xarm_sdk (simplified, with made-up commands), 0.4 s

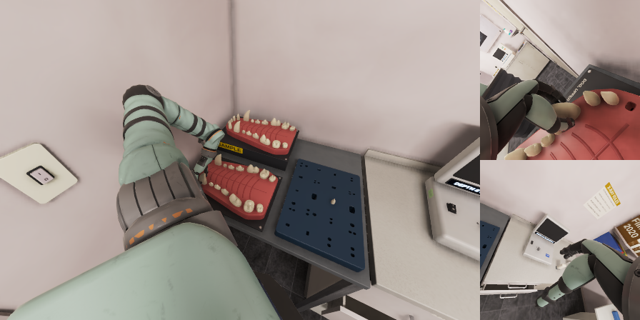R 429 -171 625, 0 0 -100, 100 0 0, 81, tips 13 -10 103, 18 89 104, 3 90 105. L 144 568 37, 1 0 -100, 88 47 1, 31, tips 13 -17 104, 20 -61 105, 5 -61 105. Base. Head 58 44. Camera 36 73 607, 38 62 -69, 85 -52 0
right.set_servo_cartesian([429.2, -171.1, 624.5, -180.0, 0.1, 90.0])
right.set_gripper_position(850)
right.move_thumb(12.6, -10.4, 103.3)
right.move_index(17.8, 89.0, 104.3)
right.move_middle(3.4, 89.6, 105.3)
left.set_servo_cartesian([143.8, 567.9, 37.1, 179.7, 0.1, 118.3])
left.set_gripper_position(326)
left.move_thumb(13.0, -17.4, 104.3)
left.move_index(20.0, -61.1, 105.3)
left.move_middle(5.5, -60.7, 104.9)
base.move(0.0, 0.0, 0.0)
head.move(58.5, 43.6)

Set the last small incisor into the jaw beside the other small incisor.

right.set_servo_cartesian([428.6, -171.7, 624.5, -180.0, 0.1, 90.0])
left.set_servo_cartesian([153.9, 557.8, 90.6, 179.6, 0.0, 120.8])
left.set_gripper_position(346)
left.move_thumb(13.0, -16.2, 104.8)
left.move_index(20.0, -61.2, 105.3)
left.move_middle(5.5, -61.7, 104.9)
base.move(0.1, 0.0, 0.0)
